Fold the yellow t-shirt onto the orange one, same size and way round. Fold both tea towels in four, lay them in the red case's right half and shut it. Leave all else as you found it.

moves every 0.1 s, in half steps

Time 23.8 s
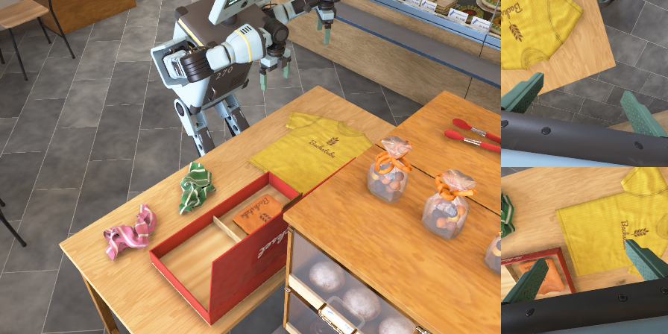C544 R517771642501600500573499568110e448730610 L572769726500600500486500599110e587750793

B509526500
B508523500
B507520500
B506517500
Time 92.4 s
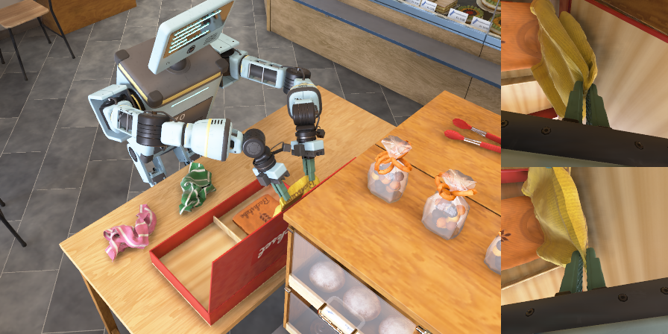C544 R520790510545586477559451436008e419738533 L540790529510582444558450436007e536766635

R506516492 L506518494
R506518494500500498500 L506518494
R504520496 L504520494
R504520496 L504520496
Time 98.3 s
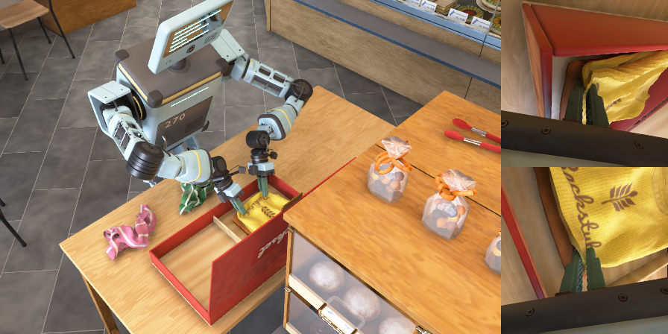C544 R483851549546586476559451436008e411759522 L503851568510582443558449437007e541801664

R490500499e479520487 L490502497
R488500499e481518489 L490500497
R490500499e486508493 L490500497
R492502500e492502496 L492502500
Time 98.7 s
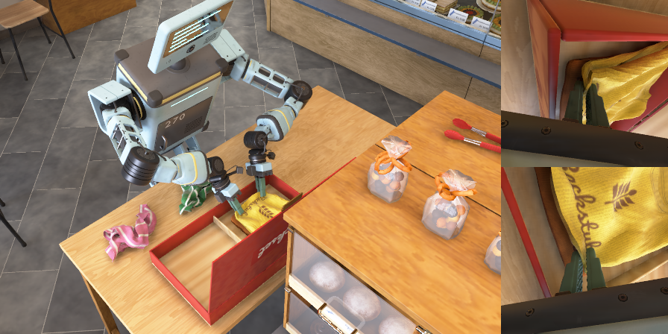C544 R481851549546586476559451436008e407762520 L501851567510582444558449436007e540801662

R496500498e496498498 L496500500
Re496500498 L498500500
hold
hold
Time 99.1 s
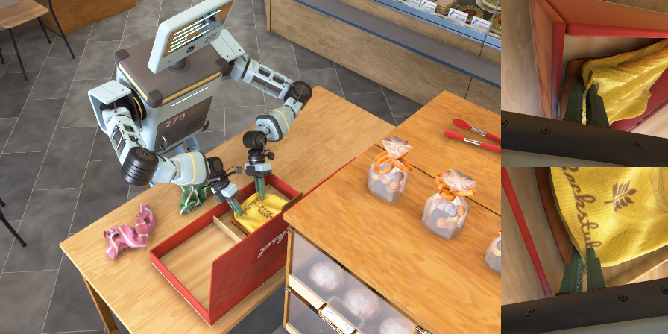C544 R481851548546586476559450436008e406762519 L501851567510582444558449436007e540801662

hold
hold
R498498502500500498505 L500498500500500500503
R498498502500500498510 L500498500500500500511
R500498500 L500496500
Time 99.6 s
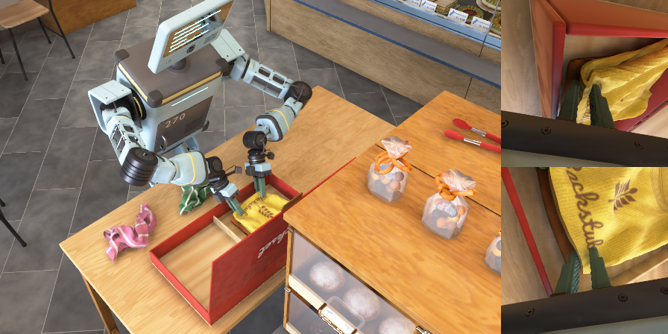C544 R480851549547585476558450436018e406762519 L501851567510582444558449436018e540801662

R502496500 L500496500
hold
R500498502502500500500
R496494504 L496494504500500502500
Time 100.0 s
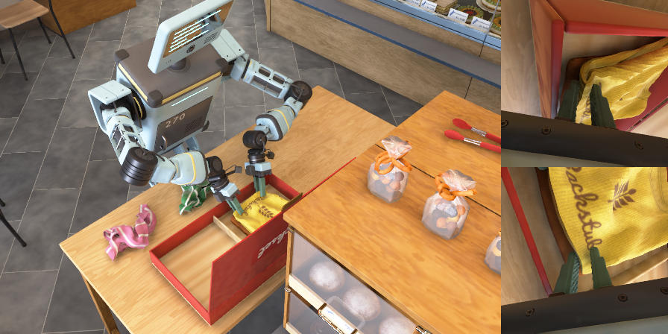C544 R480850549546585476558450436018e406762519 L501851567510582444558449436018e540801662

R494490506502500502500 L494488508
R492486508 L494486508502500502500
R491486510502500502500 L492488508
R491488510 L491488510502500502500
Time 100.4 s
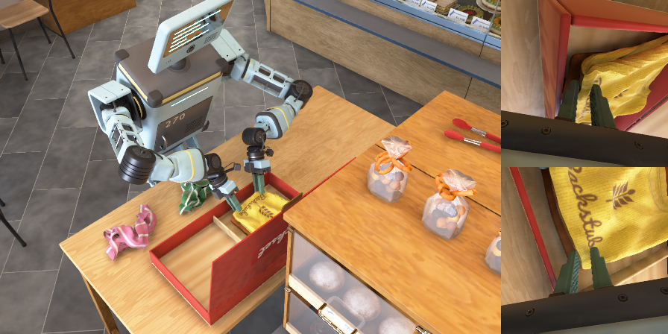C544 R479848550545586477559452435018e405760519 L499848569509583444559450436017e541800662

R493488510e502484502 L491488510
R491486510502500502500 L489488511502500502500
R491484510 L489484511504500502503
R492476508504500502500 L491476512506500502500e506480496
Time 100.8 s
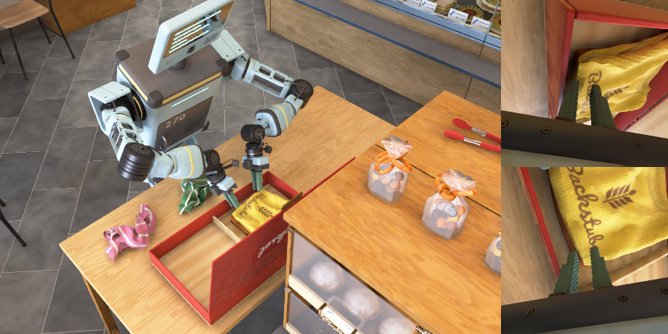C544 R477845552544587478559453434018e404757519 L498845571508584446559452435019e542799662

R490470507506500504503 L491470514506500504500e508476496
R490466507508500506500 L495466512506500506500e508476498
R490466505508500508500 L495466512508500506500
R490462505508500506500 L495462510508500506500
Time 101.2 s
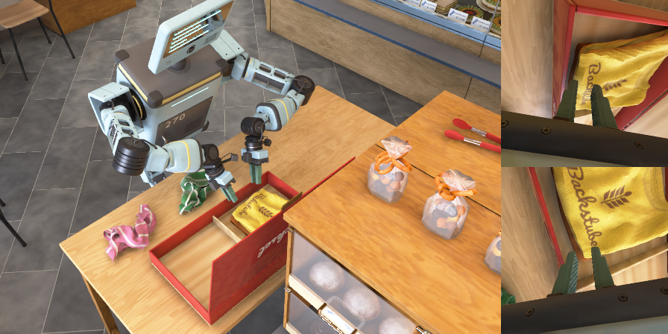C544 R475838554541590483561459432021e401750519 L496838573504586450561458433020e543794661

R488466507508500506505 L495466512508498506506
R479466509506502508500 L501466514510488507500
R473466511505502512503 L507468516512478507506
R469466510505500514500 L509466519512474507500
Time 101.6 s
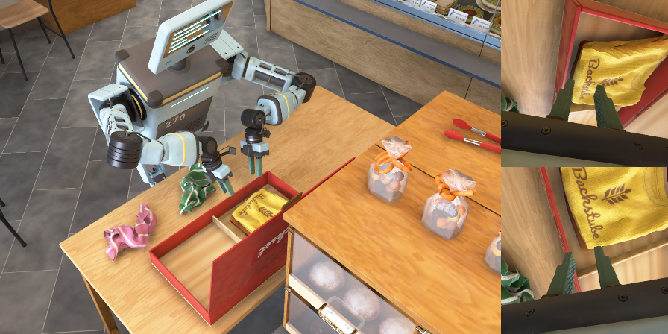C544 R470830555534593487563466430029e398745520 L496830576504590456569466436029e544790660

R467466512505500512504e485466509 L509466521512472507503
R467466512505502512500 L509466519514472507500
R469466512505502512503 L509466519514472507504
R469468512507500514500 L509468521514472507500
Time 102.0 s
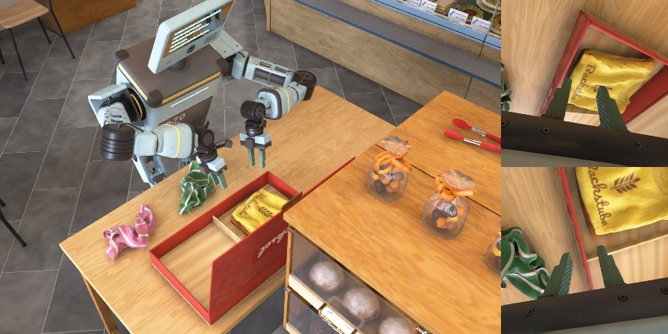C544 R463823558526596490566475429036e394738521 L498823581507594466582475449036e544785658

R469466512507500514504 L509466519512472507503
R469466512505502512500 L507466518514472507500
R467466512505502512503 L507466520514472507504
R467466512505500512500 L507468520514472507500
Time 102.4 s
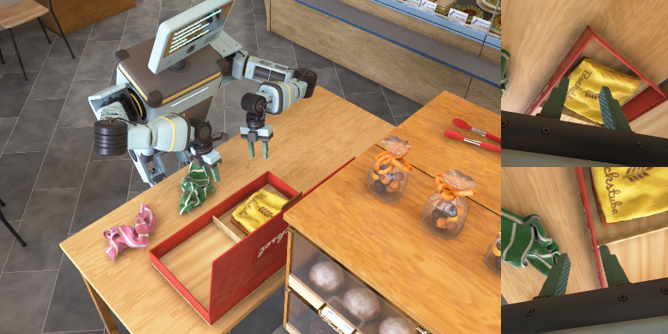C544 R456815560516599494567485427043e389734521 L499815585508597477593484466043e545781655

R469464512505500512504 L507466518512472505503e504460496
R469466512505500514500 L507466520512474507500e504446500
R467466512505502514503 L507466520514474507504e504446502
R467466512505502512500 L507466520514472507500e502458500
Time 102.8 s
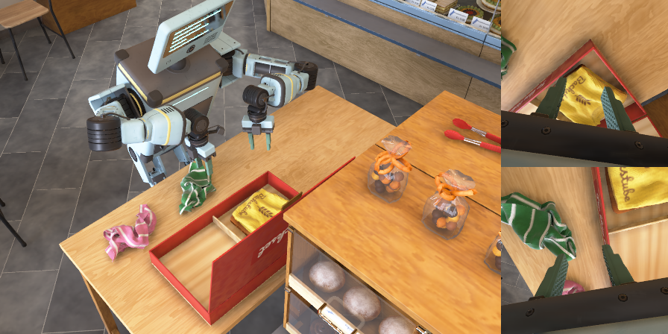C544 R449808563506600498568494427050e385731522 L501808590507599487598491484050e545771655

R471468510505500512500 L505468518512474507500e500462502
R482480507 L503480512508484504500
hold
L500502500
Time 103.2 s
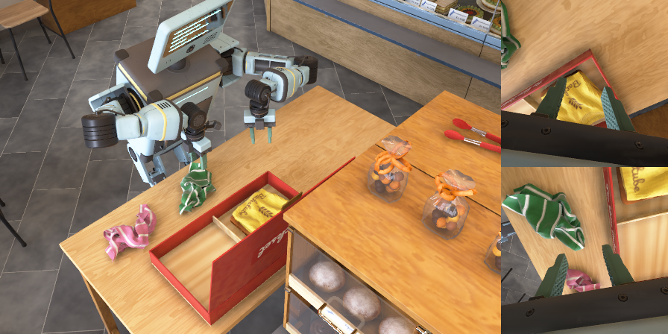C544 R445803565501600500568499427050e383729523 L502803592506600494600494497050e546766656

hold
hold
hold
B496500500
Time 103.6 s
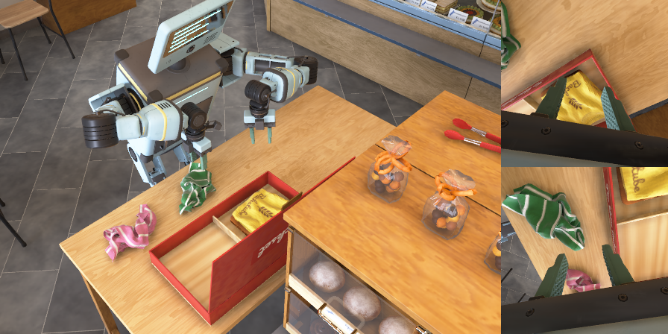C544 R445803565501600500568500427050e383729523 L502803592506600494600494496050e545766656

B486499500
B471499501
B456500502
B446500502
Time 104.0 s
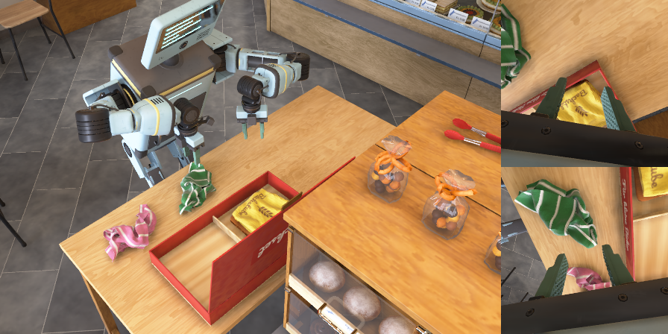C544 R436804574500600500568500427050e376729531 L492803602505600494600494497050e538766664

B443500502
B444499502
B451499502
B461500501
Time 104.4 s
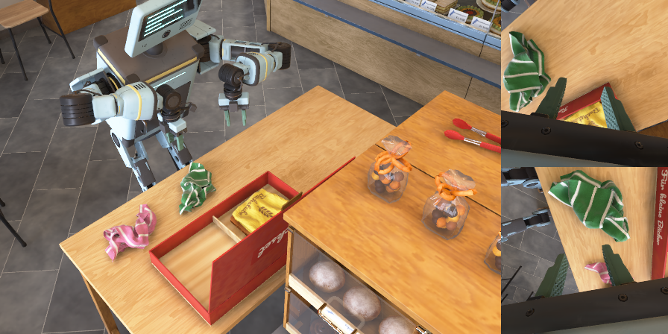C544 R420803592501600500569499427050e360729548 L476803620506600494600494497050e522766682

B474500501
hold
hold
hold
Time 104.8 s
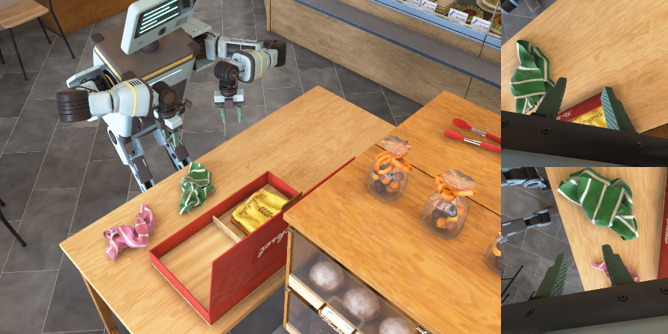C544 R418803595501600500569500427050e356729553 L474803623506600494600494497050e517766687

hold
hold
hold
hold
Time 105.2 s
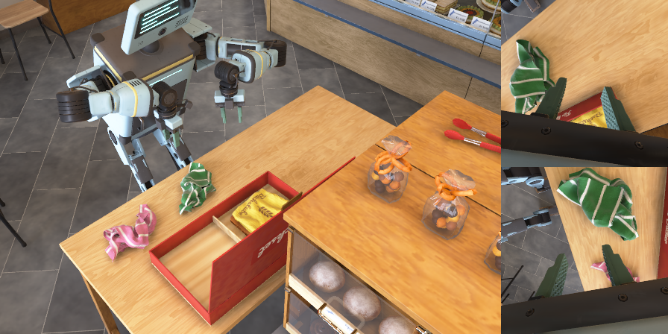C544 R418803595501600500569499427050e356729553 L474803623506600494600494497050e517766687

hold
hold
hold
R488494493500488500500 L482518497502512500500
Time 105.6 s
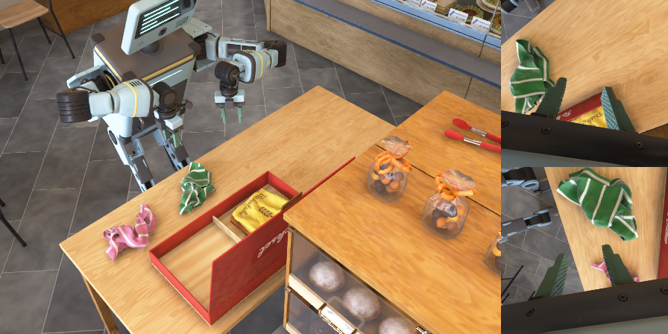C544 R418803595501600500569500427050e356729553 L474803623506600494600494497050e517766687

R477490485500478500500 L466538492502522502497
R471490482500474500500 L459548490504526502500
R471488482500474500500 L457546490504528502500
R473488482500474502500 L458546492502528502500
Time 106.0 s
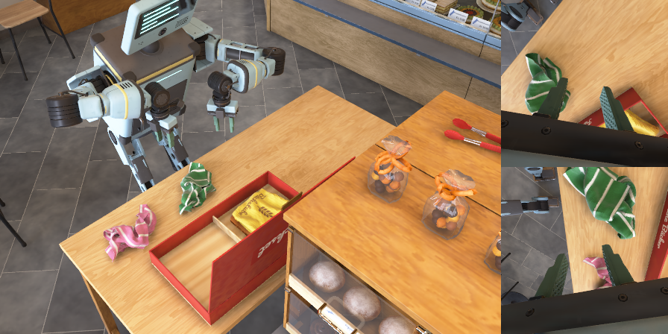C544 R412801591501600500582499443050e349731551 L465814621503600496597496476047e515772681

R473488484500474502500 L460544492502528502500
R473488484500474500500 L460544492504528500500
R473488482500474500500 L460546492504528500497
R471490482500472502500e462508498 L458546492502526502500
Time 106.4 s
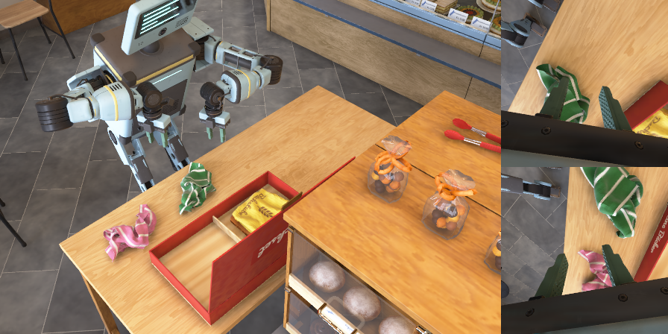C544 R406798587500600500592500460050e340734549 L456824619502600498590497456044e512777675

R473488484500472502500e464506500 L460544492502526502500
R475488485500474500500e464510500 L462544492504528502500
R477488485500476500500e468510500 L466544492504526502500
R481490487500476500500 L472542492502520502500
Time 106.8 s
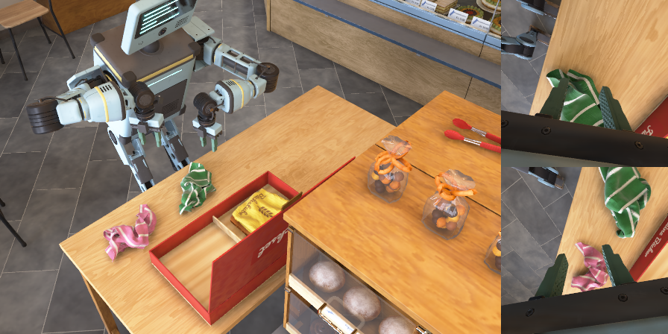C544 R401796584500600500598500479050e333736549 L448833617500600500580500440044e508783669

R484492491500476500500 L480540493500514500500
R486492495500476502500 L484538495500512500500
R490490495500478500500 L486536495500512500500
R490490493500478500500 L488536495498512500500
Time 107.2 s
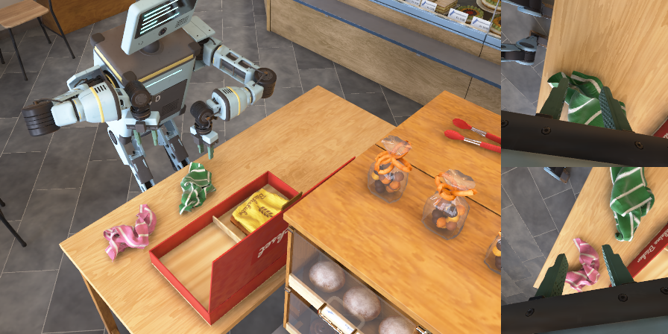C544 R398794583500600500600500497050e329737549 L445842616500600500574500433044e505787666

R490492493500476500500 L488536495498510500500
R490494495500476500500 L490536495500512500500
R490494495500476500500 L492534496500510500500e492510494
R490494495500474502500 L494532498500506500500
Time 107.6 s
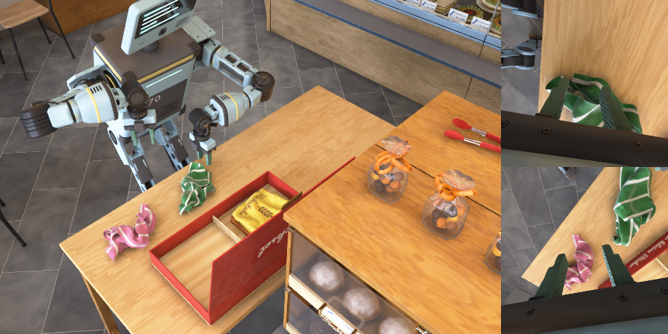C544 R396792581500600500599500515050e326739549 L443849615501600500569500427044e503791665

R490494497502472500500e488502503 L496530498
R492494498502470500500 L498530500
R492496498500470500500 L498526500
R492496498500470500500 L500526500
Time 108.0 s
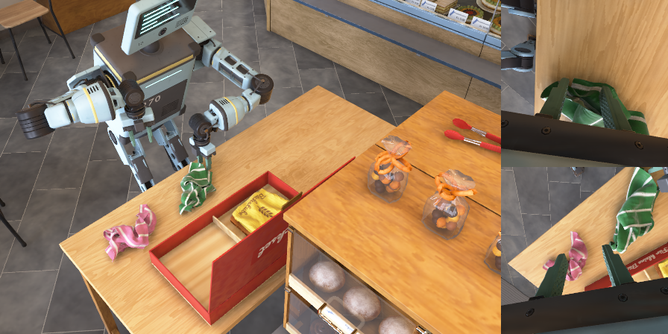C544 R394791581500600500594500534050e324740549 L443855615501600500568500427044e502794665

R492496498500472500500 L500524500
R494498498500482500500 L500516500
R498500500
hold
hold
